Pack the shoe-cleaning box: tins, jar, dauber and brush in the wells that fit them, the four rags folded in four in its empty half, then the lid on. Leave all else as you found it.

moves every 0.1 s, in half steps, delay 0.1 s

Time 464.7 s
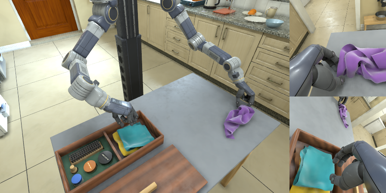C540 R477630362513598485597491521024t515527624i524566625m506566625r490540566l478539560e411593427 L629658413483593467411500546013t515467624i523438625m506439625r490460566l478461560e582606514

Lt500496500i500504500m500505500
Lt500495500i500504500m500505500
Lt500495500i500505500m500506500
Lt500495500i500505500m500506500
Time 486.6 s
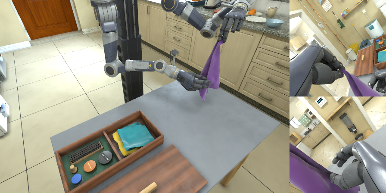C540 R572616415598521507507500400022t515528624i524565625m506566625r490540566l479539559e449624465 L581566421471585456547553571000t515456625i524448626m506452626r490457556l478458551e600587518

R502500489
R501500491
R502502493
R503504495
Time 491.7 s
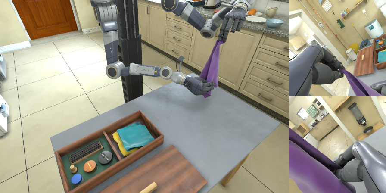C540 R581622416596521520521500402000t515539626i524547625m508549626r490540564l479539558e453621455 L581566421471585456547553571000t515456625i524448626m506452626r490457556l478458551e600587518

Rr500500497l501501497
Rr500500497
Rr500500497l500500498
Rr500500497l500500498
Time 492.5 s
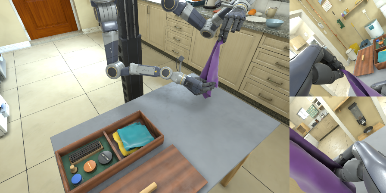C540 R581622416596521520521500402000t516539626i524548625m509550626r490541558l479540552e453621455 L581566421471585456547553571000t515456625i524448626m506452626r490457556l478458551e600587518

R474484486498494511500r500501499l500501499 L495504510504492499500e503500516
R463480479494490515500 L492508513504488499500
R461482479493490517500r499501499 L492508515503488497500
R461484479496490518500r499501499 L492506515503488497500
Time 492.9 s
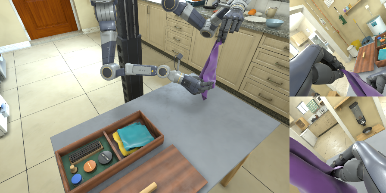C540 R576619412592529524526499403000t516539626i524548625m509550626r490542557l478542551e448618447 L581568423474586456542551575000t515456625i524448626m506452626r490457556l478458551e600587521

R464484481496490518500r500502499 L494506515504488499500
R464482481496490518500 L494510515504488499500
R463480485496490518500r500501500e465438427 L493510517503488497500
R460476488491490518500e466436436 L491510518505488496500
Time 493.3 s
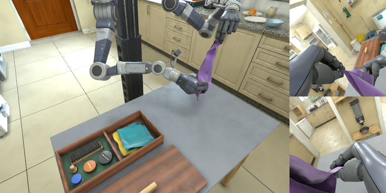C540 R567616408584545530533500406000t516540626i524548625m509550626r490543556l478542551e437606427 L580570427481588456535548580000t515456625i525448626m506453626r490457556l478458551e599590526

R458474493486490520500e469438445 L492512520506486498500
R458474500482492521500e471440451 L490516520506486498500
R457472504482492521500e473438456 L488516521506484498500
R457472504482490521500e475436462 L487516519506484500500
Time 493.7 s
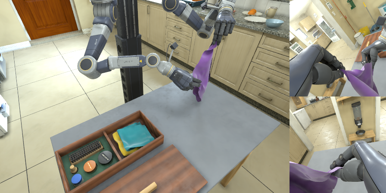C540 R557611407574561528539494408000t516540626i524548625m509550626r490543556l478542551e430593417 L578574431487590458526544586000t515456625i525448626m505453626r490457556l478458551e598592530

R456472502482490521500 L488516521506486500500
R457472504482492521500 L488516521506486498500
R455474505482492523500 L490516520506484498500
R456474506482490523500 L488514521506484498500
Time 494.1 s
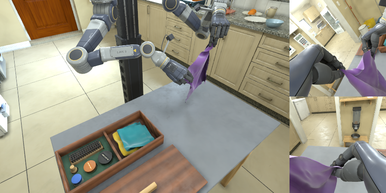C540 R548606407563574523546489412000t516540626i524548625m509550626r490543556l478542551e426583412 L576577435492591460517541590000t515456625i525447626m505453625r490457556l478458551e597594533

R459474510482490521500e482428479 L486514522506486498500e494506515
R461474515481494519500 L486516522504486499500e492508515
R461474522479498520500 L485516524504486499500
R465474527479500520500 L483516525504486501500
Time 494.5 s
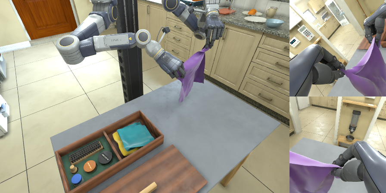C540 R538602409549586515553484416000t515540626i524548625m509550626r490543556l478542551e422569408 L574581439497593463507537593000t516456625i525447626m505453625r490457556l478458551e595596536

R466476530479502520500 L483516525504486501500
R467478532477502518500 L483516525506486500500
R467478532477502518500e524454483 L484516527506486500500
R467476532479502520500 L484516527506486500500
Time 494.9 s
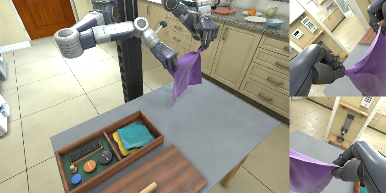C540 R530597415536593499554478419000t515540626i524548625m509550627r490543556l478542551e424560406 L570585445500594466497534594000t516456625i525447626m505453625r490457556l478458551e592599538

R467476532477502520500 L483514525504486499500
R467478532477502520500 L483516525504486499500
R467480532479502518500 L483516525504486501500
R475484525484500514500 L487510519504490501500
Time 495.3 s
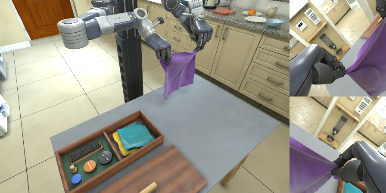C540 R522592421522596482557472422000t515540626i524548625m509551627r490543556l478542551e432550402 L567589450504595470486531594000t516456625i525447627m505455625r490457556l478458551e589602539

L492504509
hold
R498500501
hold
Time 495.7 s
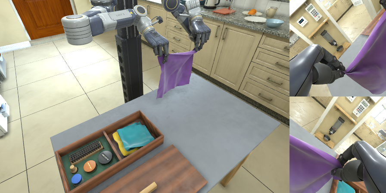C540 R519590423518596477558471424000t515540626i524548625m509551627r490543556l478542551e437547402 L566590452505596471483529594000t516456625i525447627m505455625r490457556l478458551e588603539

L499498503
hold
hold
hold
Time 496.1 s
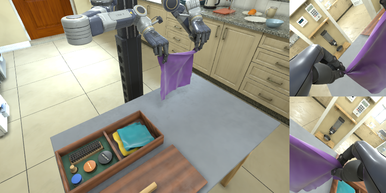C540 R519590423518596477558471424000t515540626i524548625m509551627r490543556l478542551e437547402 L566590452505596471483529594000t516456625i525447627m505455625r490457556l478458551e588603539

hold
hold
hold
hold
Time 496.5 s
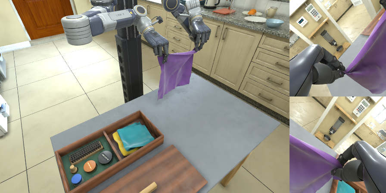C540 R519590423518596477558471424000t515540626i524548625m509551627r490543556l478542551e437547402 L566590452505596471483529594000t516456625i525447627m505455625r490457556l478458551e588603539

hold
hold
hold
hold
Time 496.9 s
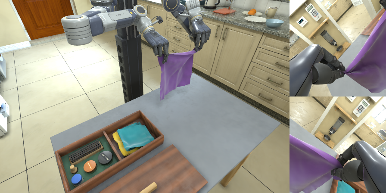C540 R519590423518596477558471424000t515540626i524548625m509551627r490543556l478542551e437547402 L566590452505596471483529594000t516456625i525447627m505455625r490457556l478458551e588603539

hold
hold
hold
hold
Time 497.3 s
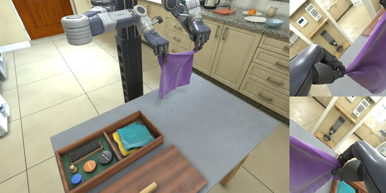C540 R519590423518596477558471424000t515540626i524548625m509551627r490543556l478542551e437547402 L566590452505596471483529594000t516456625i525447627m505455625r490457556l478458551e588603539

hold
hold
hold
hold
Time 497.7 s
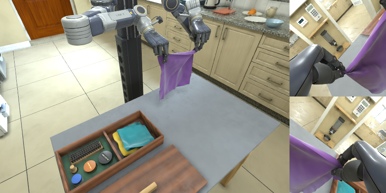C540 R519590423518596477558471424000t515540626i524548625m509551627r490543556l478542551e437547402 L566590452505596471483529594000t516456625i525447627m505455625r490457556l478458551e588603539

hold
hold
R506500492e499490503 L506502492496504499500
R513502481e494494502 L513504483494510500500e491506518
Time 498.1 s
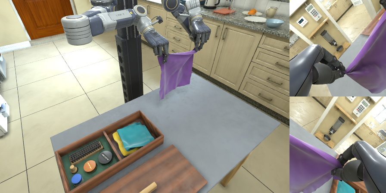C540 R520591422518596477558471424000t515540626i524548625m509551627r490543556l478542551e437546402 L567590451505595470485530594000t516456625i525447627m505455625r490457556l478458551e588604539

R515500476e492504501 L516504478494514500500
R516500473e492502501 L517504475493514498500e489504512
R517504469e494500502 L519506470491514499500e496508506
R520504466503500501500 L523506467490516501500
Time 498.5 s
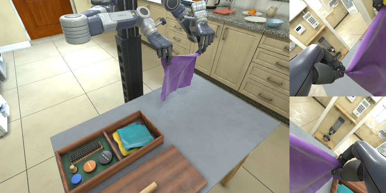C540 R523591417518596477558471424000t515540626i524548625m509551627r490543556l478542551e436546402 L570591446502594466494534594000t516456625i525447626m505455625r490457556l478458551e586604542

R523502461503500503500 L526506464490516501500
R526502459 L525508462490516501500
R526502459503500501500e506500500 L525508460490516501500
R524504458503500501500e506498500 L527508461490516501500
